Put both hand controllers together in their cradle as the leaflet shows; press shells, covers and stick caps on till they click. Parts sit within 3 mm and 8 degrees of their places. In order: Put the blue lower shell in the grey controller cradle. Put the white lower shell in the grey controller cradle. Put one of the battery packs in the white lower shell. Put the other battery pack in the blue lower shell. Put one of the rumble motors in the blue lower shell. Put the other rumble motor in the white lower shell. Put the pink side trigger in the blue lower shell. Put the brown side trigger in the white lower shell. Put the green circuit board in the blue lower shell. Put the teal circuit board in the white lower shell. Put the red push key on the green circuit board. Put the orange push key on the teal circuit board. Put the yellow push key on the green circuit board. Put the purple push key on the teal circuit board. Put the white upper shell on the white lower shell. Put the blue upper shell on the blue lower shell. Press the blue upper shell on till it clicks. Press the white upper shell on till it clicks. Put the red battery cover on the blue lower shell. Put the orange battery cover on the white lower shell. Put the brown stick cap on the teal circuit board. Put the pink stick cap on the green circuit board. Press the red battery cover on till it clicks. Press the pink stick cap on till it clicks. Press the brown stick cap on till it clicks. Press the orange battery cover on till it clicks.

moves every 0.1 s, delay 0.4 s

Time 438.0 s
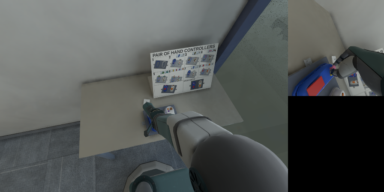C560 R509673322521596518446496584003t515534624i515561625m506544568e526545249 E577560

Rt500498500i500502500
Rt500498500
Ri500502500
Rt501498500
Rm500500502
hold
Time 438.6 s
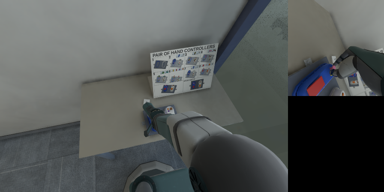C560 R509673322521596518446496584006t514532624i515563625m506544568e526545249 E577560

Rt500499500m500501503
Rm500500502
Rm500500502
Rm500500502
Rm500500502
R500496500m500500502
R500490500
R500489499m500500501
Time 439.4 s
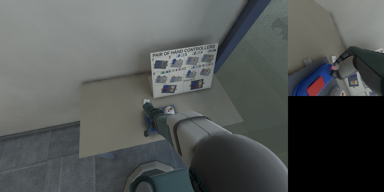C560 R509673322521596518446496584009t515530624i515564626m506544572e526545249 E577560

R500494499
hold
hold
hold
Rt504501500i499503500m500500501
Rt528514497i499523501m499502517
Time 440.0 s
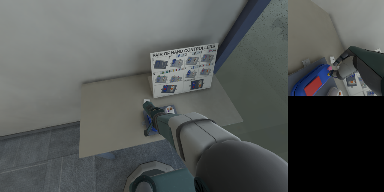C560 R509669322521596518446496584009t515530624i515564626m506544574e527543247 E577560

Rt546532484i503552492m498527545
Rt544548468i508566477m496578544
Rt519554458i509549474m499598513
Rt493545464i509526480m501579480
Rt488525479i505510490
Rt493508494i501500501m501510491
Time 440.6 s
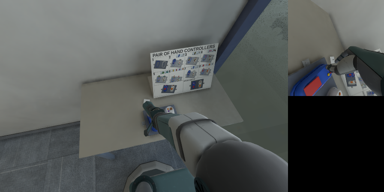C560 R509669322521596518446496584011t544543621i515590626m505547597e527543247 E577560

Rt500493506i494479518m499482512
Rt495479512i490448529m499428519
Rt484466512i494420521m501400485
Rt472458502i498430506m503422455
Rt472463493i500459497m503467456
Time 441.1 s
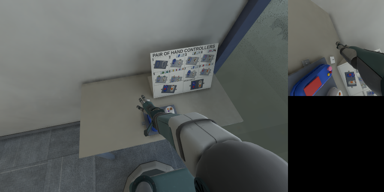C560 R509669322521596518446496584030t559602575i526641599m505652604e527543247 E577560

Rt481476494m501494479
Rt491490497i500498500m500499494
Rt495498497i500498499m500500497
R500497499501501501500t497498499i500497499
R502492496501503502500t498498499
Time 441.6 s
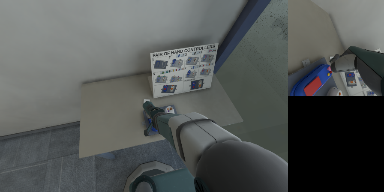C560 R509669322521596518446496584000t533556585i517552626m506544581e527543247 E577560

R504490490501506505500t499499499
R507494483502509508500t499500499
R509497479503512511500
R511499477503513512500
R511501477503513512500
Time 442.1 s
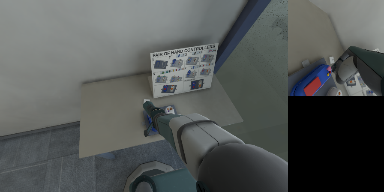C560 R509668322520596519448494585000t522544581i517547624m506544574e527542245 E577560

R510504479503512512500
R508507484503510510500
R505511492502507507500
R502510498501504504500
R501506499
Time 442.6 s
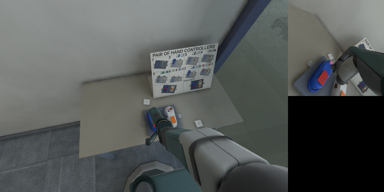C560 R513666311505598521470482594000t521544581i517547624m506544574e530539240 E577560

hold
R500500500500500500500
hold
R500503500
R500509500
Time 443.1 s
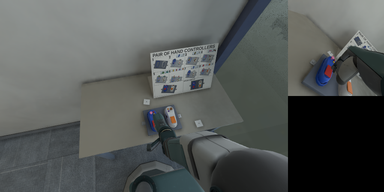C560 R515670307496597524483476596000t521544581i517547624m506544574e530541244 E577560

R500512500
R500512500
R500511500
R500514499
R500517500i500502501
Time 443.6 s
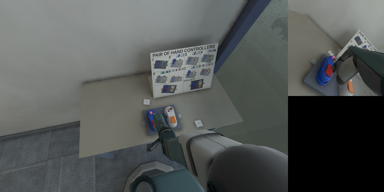C560 R515672307496597524483476596000t521544581i517547624m506544574e530542246 E577560

R500519499
R500521499
Ri499503501
R499501502499500500500i499504501
hold
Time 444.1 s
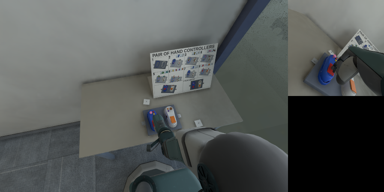C560 R515675308495596526484474595000t521544580i518546624m506544574e529545251 E577560

hold
Ri500503501
R501501500i500503501
hold
R503498499499500499500
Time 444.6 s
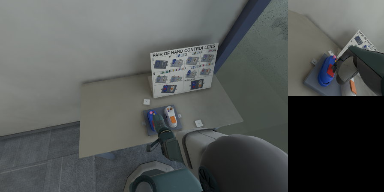C560 R515674308495596526484473595000t521544580i517547624m506544574e529545249 E577560

R503494498498500498500i499502501
R502489499498500499500i499501500
R500484499i500499500
R500482499
R499484503
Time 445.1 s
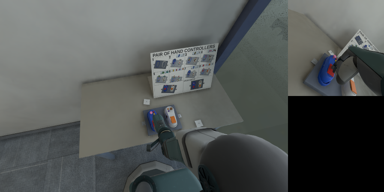C560 R516674307496597525484474595000t521544580i518548625m506544574e530543248 E577560

R495491516503499500500
R491497530505499501500
R489500536505499501500
R489502532505499501500
R493506518
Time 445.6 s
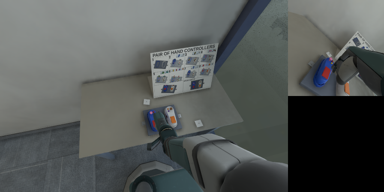C560 R516666308496597524483476596000t521544580i517548625m506544574e531539241 E577560

R498510506502500500500
R500512500
R500513499
R500514499500500500500
R500513500
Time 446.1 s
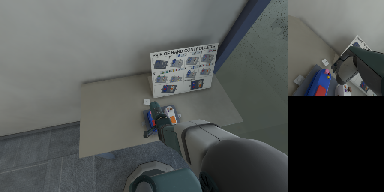C560 R511667323494595531482468593000t521544580i517548625m506544574e529544248 E577560

R500515499
R500517499
R501520498i500499500
R501522498i500499500
R501522498
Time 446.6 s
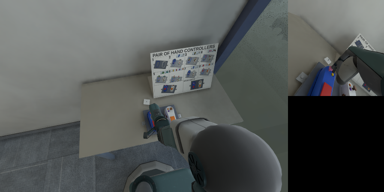C560 R511673323494594533482467593000t521544580i517549625m506544574e528548254 E577560

hold
hold
R501515498
R501507498
R501500499
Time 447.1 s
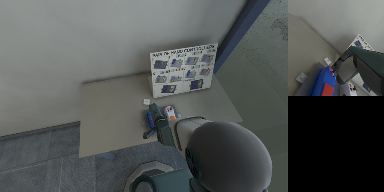C560 R510673324493594535482465592000t521544580i517548625m506544574e527550256 E577560

R501493500
R502485501i500497499
R505480504500501500500i500499500
R517484517500504500500
R530491528500508500500i500501500
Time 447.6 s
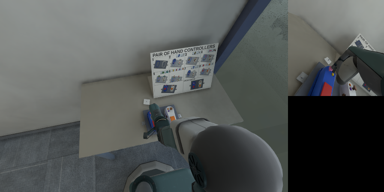C560 R511672323494594532482467593000t521544580i517549625m506544574e528548253 E577560

R542497525500510500500
R549499515500511500500
R550502499500511500500i500502501
R545506487500509499500i500502501
R529513487500506499500
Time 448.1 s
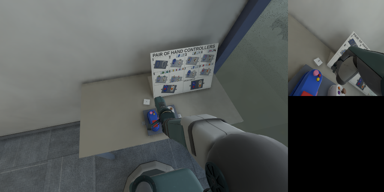C560 R520665331497595532490468594000t521544580i518546624m506544574e532544249 E577560

R514519494
R505520498
R502516500
R501514499500500500500
R501519499i499500500
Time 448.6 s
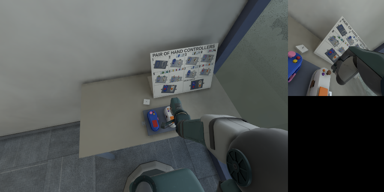C560 R540669329501595532504468595000t521544580i518547624m506544574e540546252 E577560

R501522499
R501524499
R500522499497500500500i500498499
hold
R500522499
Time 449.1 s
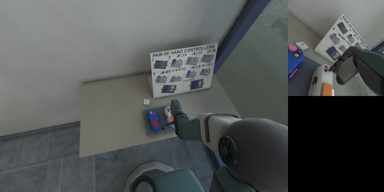C560 R541673330502594535504465594000t521544580i517550625m506544574e541550258 E577560

Ri501496499
hold
R500521499i501495498
R500514499i500497499
R500507498i500497499
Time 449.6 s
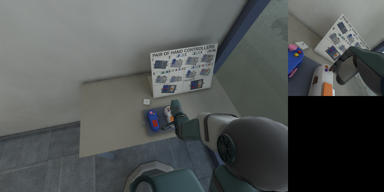C560 R541673331502593536505464593000t521544580i517550625m506544574e541551258 E577560

R500500499
R500493499
R500486498i500496499
R500482495i500499500
R502487481i500502501
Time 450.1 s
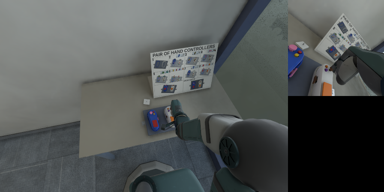C560 R541672330502594534505466594000t521544580i517549625m506544574e541549256 E577560

R503494467500501500500
R503503463
R503511468500501500500
R502518482
R501520494
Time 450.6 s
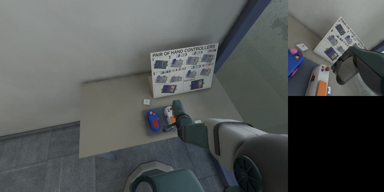C560 R541666323502594533505467594000t521544580i517547624m506544574e541544249 E577560

R500518499
R500514500
R500513500
R500517500
R500520500
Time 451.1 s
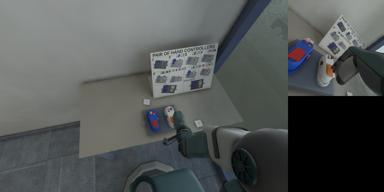C560 R542673312503594533506467594000t521544580i518548625m506544574e542545251 E577560

R500522500497500500500
hold
hold
R500502503499500500500i500499500
hold
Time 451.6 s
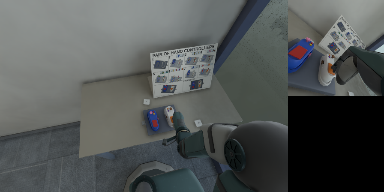C560 R542675314503593536506464593000t521544580i517548625m506544574e542549256 E577560

hold
hold
hold
R501499499498500500500
R501496498497500500500
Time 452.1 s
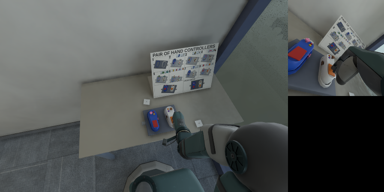C560 R542674313502593536507464593000t521544580i517548624m506544574e542548254 E577560

R501490499497500499500
R500485501
R499482505500499500500
R497483510
R497492513
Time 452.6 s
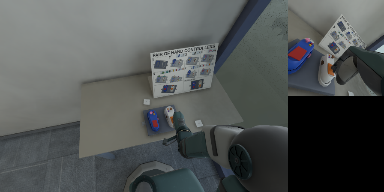C560 R542673312502594533507467594000t521544580i517547624m506544574e542547253 E577560

R497501513500499500500
R498504509
hold
hold
hold
